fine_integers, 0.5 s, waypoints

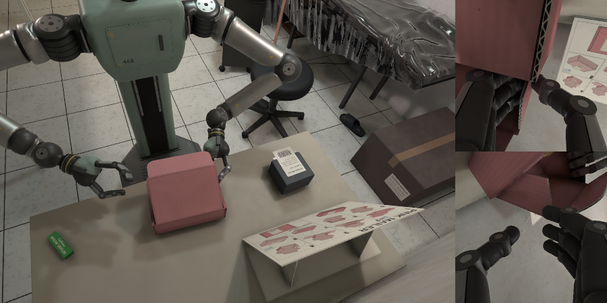R 503 -176 144, 62 76 -20, -64 63 44, 26, tips 0 -22 145, 23 21 147, 0 21 146, -23 21 146. L 557 103 102, 92 -36 -14, 35 93 -9, 0, tips 0 8 144, 23 -5 145, 0 -7 146, -23 -9 146. Base. Camera 970 -94 898, -51 28 -81, 39 92 7
50263,-17624,14425,-3930,18359,9622,2562,0,-2248,14472,2303,2104,14665,0,2084,14630,-2303,2121,14630,55679,10318,10165,2370,17109,-3428,0,0,754,14384,2303,-544,14548,0,-714,14647,-2303,-931,14555,0,0,0

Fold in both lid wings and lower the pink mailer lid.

50487,-16840,16425,-1072,20426,12126,2691,0,-2339,14470,2303,2184,14663,0,2039,14622,-2303,2200,14627,55710,10256,9974,2432,17118,-3413,48,0,-1062,13471,2303,957,13787,0,591,14017,-2303,257,13975,1,-3,2
